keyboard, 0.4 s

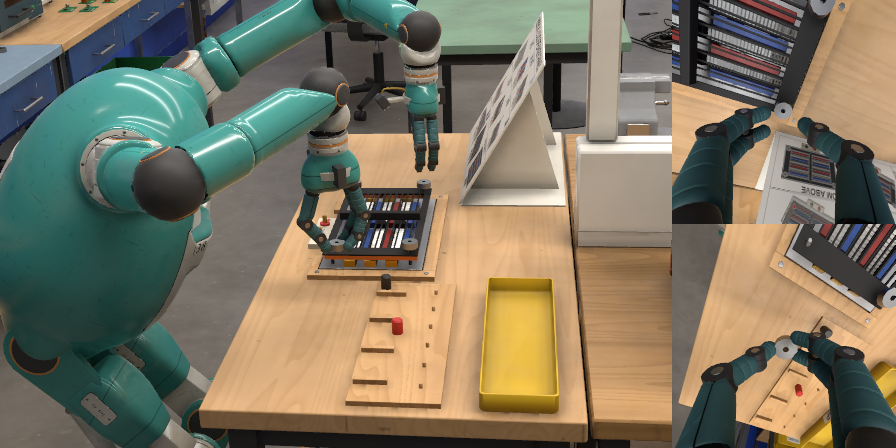R -40 679 1558, 1 100 1, 92 -1 39, 15, tips 0 -16 145, 12 15 146, -12 16 147. L 118 684 1920, -1 100 1, -11 -1 99, 29, tips 0 24 146, 12 -22 147, -12 -23 146. Base. Camera 779, -2 39 92, 100 6 0

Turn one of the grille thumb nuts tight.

R> a10 r7 w95 q16 x14
